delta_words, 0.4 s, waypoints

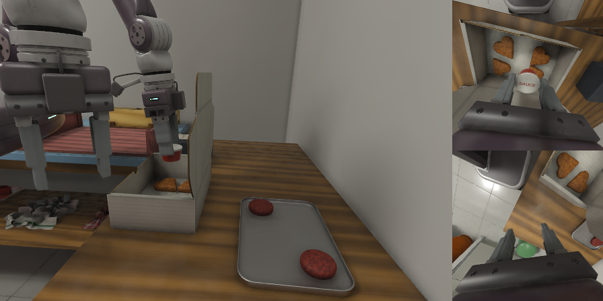R -181 122 281, 0 100 0, 79 0 61, 55. L -118 161 525, 14 99 0, 3 -1 100, 49. Base. Camera 284, 1 30 95, 100 -4 0

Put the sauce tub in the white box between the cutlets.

R away 1 tipaway 0 L away 1 close 1 B502561398
